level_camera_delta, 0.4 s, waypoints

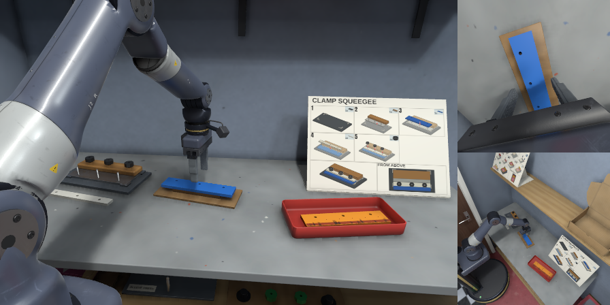R -82 382 777, 1 100 0, -26 0 -97, 72. Base. Camera 458, 0 38 92, 100 -1 0

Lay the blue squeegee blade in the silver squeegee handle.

R496514502500500500500 B500500500
